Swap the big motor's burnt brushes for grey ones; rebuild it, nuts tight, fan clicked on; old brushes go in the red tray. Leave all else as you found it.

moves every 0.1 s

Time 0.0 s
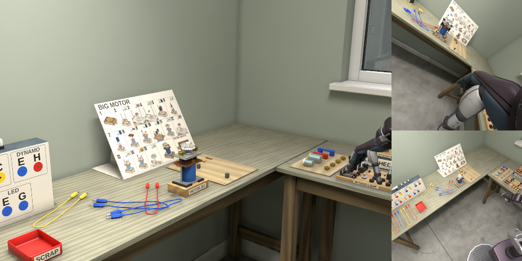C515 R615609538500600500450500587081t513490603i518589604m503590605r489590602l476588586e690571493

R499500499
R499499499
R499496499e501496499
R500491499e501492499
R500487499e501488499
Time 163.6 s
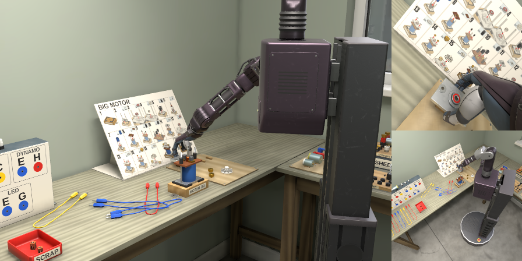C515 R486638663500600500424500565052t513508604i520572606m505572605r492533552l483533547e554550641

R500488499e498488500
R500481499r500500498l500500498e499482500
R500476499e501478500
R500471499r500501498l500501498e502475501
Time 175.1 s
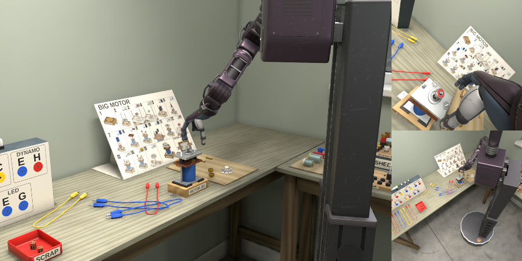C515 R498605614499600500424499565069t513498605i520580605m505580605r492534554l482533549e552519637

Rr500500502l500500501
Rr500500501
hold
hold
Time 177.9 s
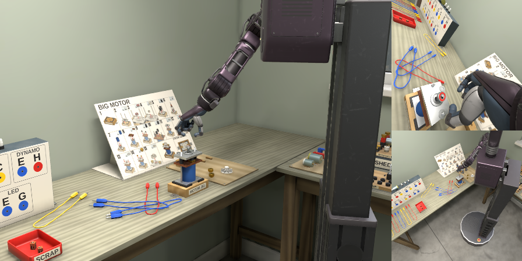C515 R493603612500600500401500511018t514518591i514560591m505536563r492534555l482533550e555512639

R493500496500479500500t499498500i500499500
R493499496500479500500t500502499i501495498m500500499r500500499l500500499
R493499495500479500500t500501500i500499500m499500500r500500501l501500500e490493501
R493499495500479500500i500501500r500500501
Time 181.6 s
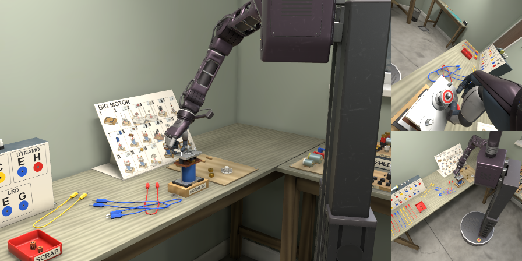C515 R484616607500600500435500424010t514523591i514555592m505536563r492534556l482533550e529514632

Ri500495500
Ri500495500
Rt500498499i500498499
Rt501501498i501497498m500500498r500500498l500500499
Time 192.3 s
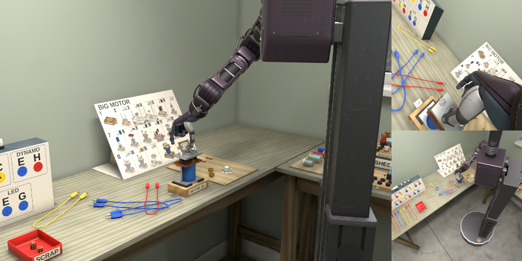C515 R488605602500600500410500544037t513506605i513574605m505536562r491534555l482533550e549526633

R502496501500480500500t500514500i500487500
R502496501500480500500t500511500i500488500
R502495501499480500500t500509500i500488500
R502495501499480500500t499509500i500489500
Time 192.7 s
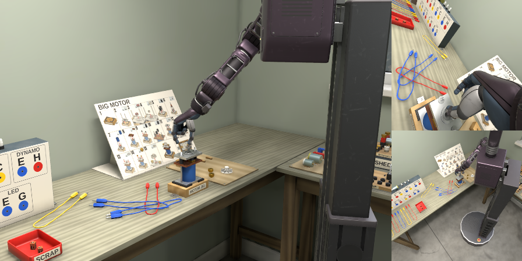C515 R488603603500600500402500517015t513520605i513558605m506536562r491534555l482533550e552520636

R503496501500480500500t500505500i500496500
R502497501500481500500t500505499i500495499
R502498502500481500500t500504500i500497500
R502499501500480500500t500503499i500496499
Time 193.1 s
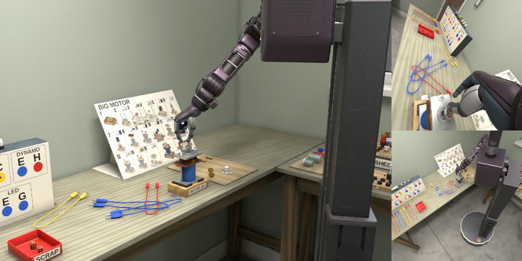C515 R490602603500600500401500489004t513527604i513551605m506536562r491534555l482533550e553515638

R502499501500480500500t501509497i502491497m500500498r500500498l501500498
R501499501500481500500t500502500i500499500m500500501r500499500l501500500
R502500501500481500500t500505499i500496499m500500499r500500499l500500499
R502501501500480500500t500508497i501493497m500500497r500500498l500500498
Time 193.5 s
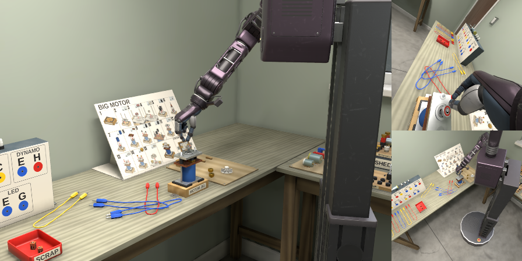C515 R490602604500600500408500462000t513532603i514546604m506536562r491534555l482533549e551511639

R502501501500480500500t500499500i500501500m500500501r500500501l500500501
R501500501500480500500t499495502i499505502
R501500501500480499500m500500502
R502500502501480499500t500497501
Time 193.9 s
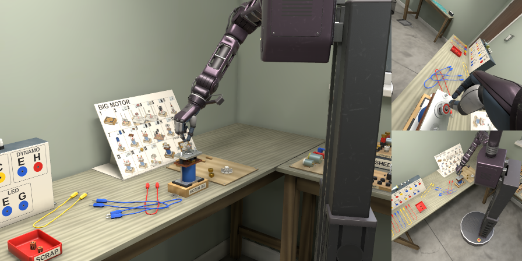C515 R491602605499600499422499437000t512530604i513548605m506536562r491534555l482533550e540504639

R502500502501480500500e477487495
R503500502500480500500
R505501502500481499500
R503500501501482499500
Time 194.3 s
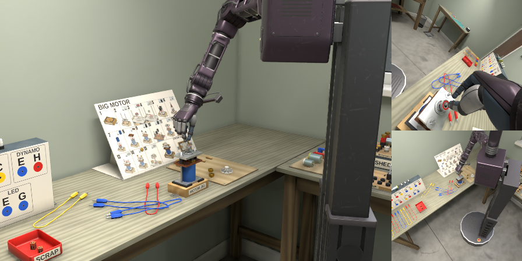C515 R491602606499600499440499420001t513529604i513549605m506536562r491534555l482533550e532500637

R503501500501483499500
R501500500500489500500
hold
hold
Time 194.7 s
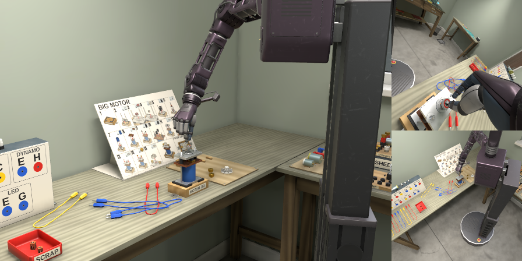C515 R492602607500600500457500410001t513529604i513549605m506536562r491534555l482533550e530500636

hold
hold
hold
R500499498
R501499498
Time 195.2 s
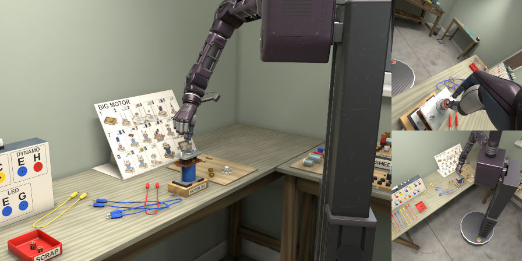C515 R492602607500600500457500410001t513529604i513549605m506536562r491534555l482533550e530500636

hold
hold
R500500499
hold
R500500499500496500500
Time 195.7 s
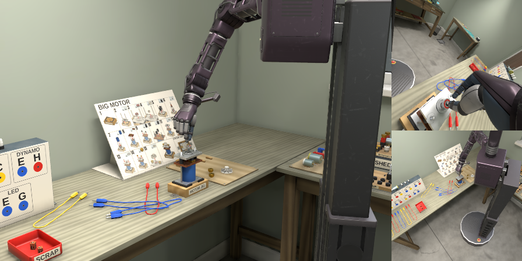C515 R492602607500600500457500410001t513529604i513549605m506536562r491534555l482533550e530500636

R500500499500489500500
R500501499501484500500e495505497
R500502499501482500500
R500502499500481500500e492507495
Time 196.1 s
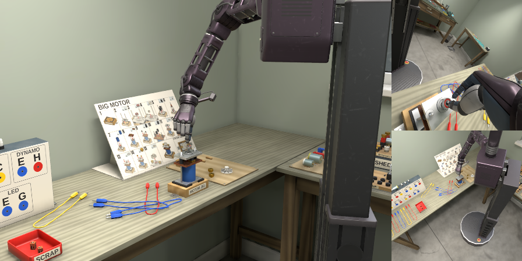C515 R492603607500600500478500402001t513529604i513549605m506536562r491534555l482533550e527502635

R500501499500481500500e492506495
R501501499500482499500e495508496
R500501499500482500500
R500502499500482500500e494508495
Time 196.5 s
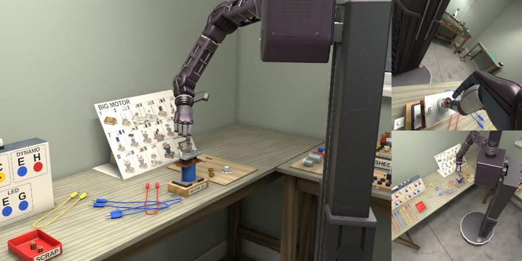C515 R492604607500600500505500400001t513529604i513549605m506536562r491534555l482533550e524504633

R500501499501482500500
R501502499501483500500e494509495
R500501499500485500500e497509496
R501502499500489500500
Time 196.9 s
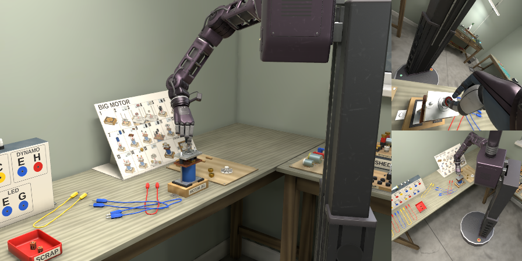C515 R492605607500600500528500404001t513529604i513549605m506536562r491534555l482533550e522508631

R501503499e502508499
R500503499e503508500
R501503499e503506500
R500502498e502505500
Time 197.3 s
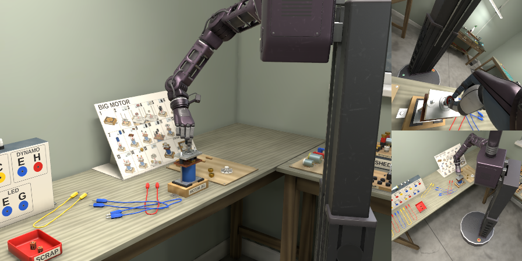C515 R492606607500600500530500405001t513529604i513549605m506536562r491534555l482533550e523510631

Re502505500
R500501498
R501501498i500501500
hold
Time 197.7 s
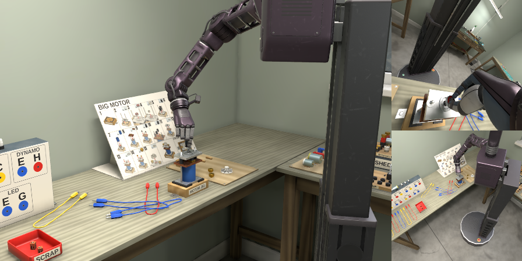C515 R492607606500600500530500405001t513529604i513549605m506536562r491534555l482533550e523511630

hold
hold
R500500498i500501501
hold
hold
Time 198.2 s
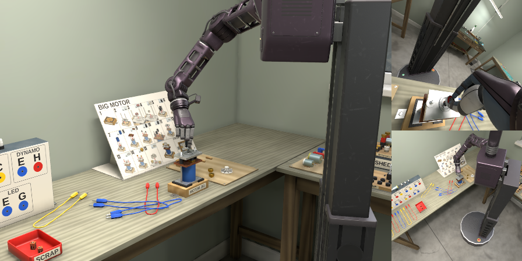C515 R492607606500600500530500405001t513529604i514548606m506536562r491534555l482533550e523511630

hold
R501501499t500501500
Ri499502500
hold
R501501500
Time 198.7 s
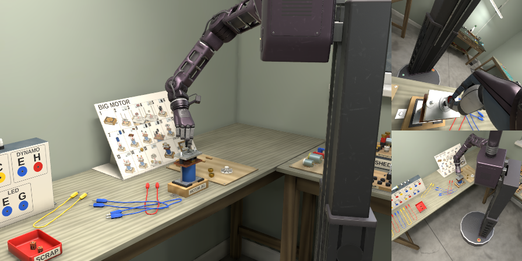C515 R492607606500600500530500405001t512530604i513549605m506536562r491534555l482533550e523511630

hold
R500501500
R500501499
hold
Rt500499500
hold
R501502499
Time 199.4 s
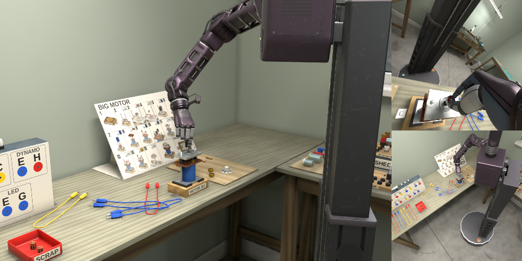C515 R492607607500600500530500405000t512530604i513549605m506536562r491534555l482533550e523511630

Rt500499501
hold
hold
hold
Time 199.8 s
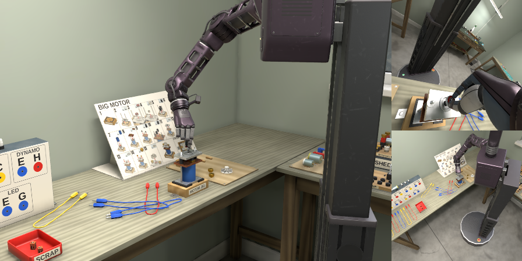C515 R492607607500600500530500405000t512530605i513549605m506536562r491534555l482533550e523512630

hold
R500502499
Rt501499500
R501503499
R501503499t501498500
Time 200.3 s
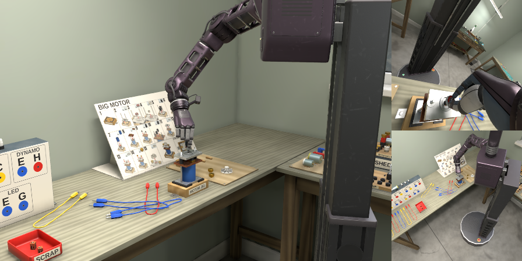C515 R492607607500600500530500405000t513530605i513549605m506536562r491534555l482533550e523512630

hold
R500502499
hold
hold
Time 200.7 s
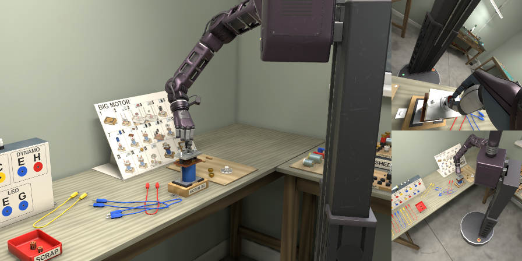C515 R492608606500600500530500405001t513529604i513549605m506536562r491534555l482533550e523512630

Rt500499500
R501501499
R501502499
R501503499
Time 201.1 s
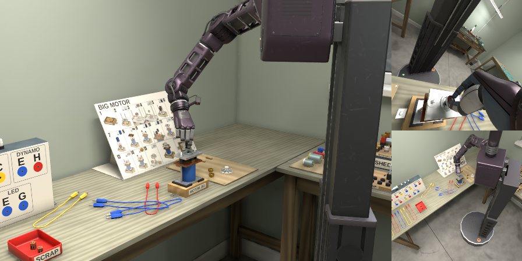C515 R492608606500600500530500405001t513529604i513549605m506536562r491534555l482533550e523512630

R501505499
R500506499
R500506499
R501505500t499499501
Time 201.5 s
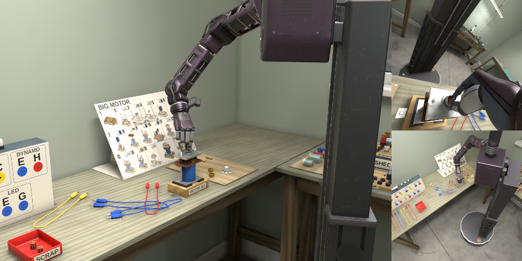C515 R492610606500600500530500405001t513529604i513549605m506536562r491534555l482533550e522514629

R501505500i499502501
R501505499
R500506499
R500506499t500499500
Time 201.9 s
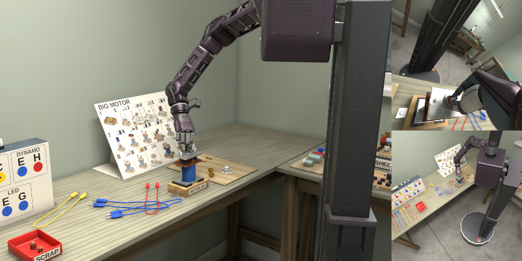C515 R492611607500600500530500405001t512529605i513549606m506536562r491534555l482533550e522515629

R500507499
R500507499
R500505500
R500501500
